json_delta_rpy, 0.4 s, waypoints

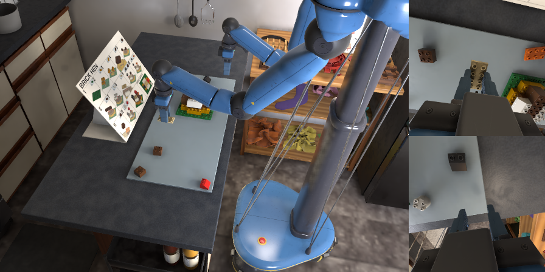R 383 -325 987, 0 0 -100, 0 -100 0, 41. L 578 80 999, 1 0 -100, 0 -100 0, 25. Base. Camera 251 1058 1910, 12 -70 -71, -98 -19 2

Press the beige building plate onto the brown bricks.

{"right": {"position": {"x": 0.1, "y": 0.2, "z": 0.0}}, "left": {"position": {"x": -66.7, "y": -123.7, "z": 23.8}, "rotation": {"roll": 0.1, "pitch": 0.2, "yaw": -0.8}, "grip": 0.00}, "base": {"forward": 0.2, "left": -0.1, "turn_left": 0.0}}
